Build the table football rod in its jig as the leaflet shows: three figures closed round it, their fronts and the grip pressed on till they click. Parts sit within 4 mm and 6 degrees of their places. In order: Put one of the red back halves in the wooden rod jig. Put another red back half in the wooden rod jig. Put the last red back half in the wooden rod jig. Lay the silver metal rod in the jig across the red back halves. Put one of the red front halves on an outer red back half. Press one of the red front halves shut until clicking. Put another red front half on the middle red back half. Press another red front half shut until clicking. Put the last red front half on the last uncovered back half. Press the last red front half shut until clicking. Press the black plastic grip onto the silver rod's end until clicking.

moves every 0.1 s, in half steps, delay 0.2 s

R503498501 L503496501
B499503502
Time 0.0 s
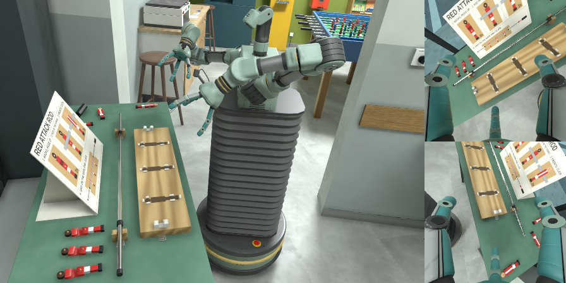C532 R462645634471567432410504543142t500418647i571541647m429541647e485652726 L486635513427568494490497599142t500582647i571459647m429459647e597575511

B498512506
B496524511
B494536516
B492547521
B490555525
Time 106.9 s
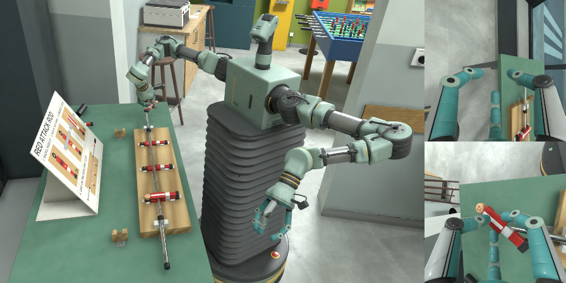C532 R434690639515584552475555420026t500482643i521508645m479509645e448624672 L550682425456570443457428445049t500532647i528484647m472484647e644622464

R525494412497450499500
R525496412500450500500
R525498414500450500500e467502412
R525498414498450501500
R525498414497450499500
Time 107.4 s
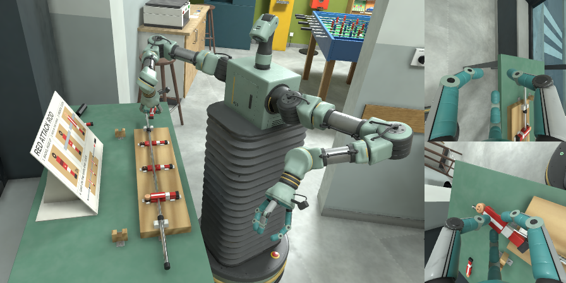C532 R438689621497584554505554416026t500482643i521508645m479509645e441621656 L550682425456570443457428445049t500532647i528484647m472484647e644622464

R525498414497450499500e481488403
R523498414499452498500e483488404
R523498414500452500500
R523500414500450500500
R523502414498450501500
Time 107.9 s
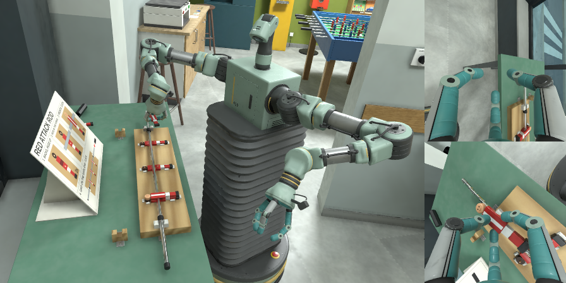C532 R443689602479584550533554423026t500482643i521508645m479509645e436620638 L550682425456570443457428445049t500532647i528484647m472484647e644622464

R524502416497450499500
R524502416497450499500e498520422
R522504417499450498500e500526425
R522506417500450500500e504528424
R522506415498450501500e506534430
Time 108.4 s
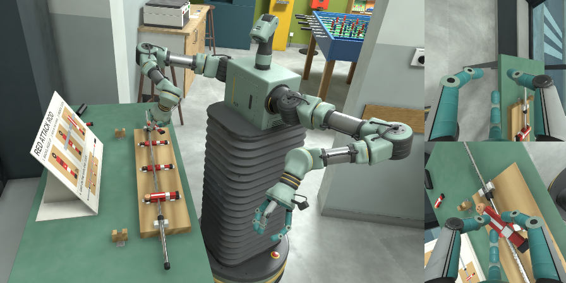C532 R447690584463584539558554439026t500482643i521508645m479509645e434620620 L550682425456570443457428445049t500532647i528484647m472484647e644622464

R523506414498450501500e508530431
R522506417498450501500e510522436
R522504417500450500500
R522506417499450498500
R522504417499450498500
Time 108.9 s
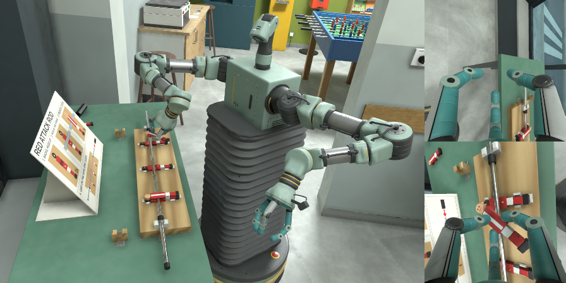C532 R450691566452584524575554462026t500482643i521508645m479509645e435626605 L550683425456570443457428445049t500532647i528484647m472484647e644622464

R522504417497450499500
R520504418498450501500e512538459
R520502418498450501500e515542460
R521500419498452501500e513550467
R519498425500456500500e514548469
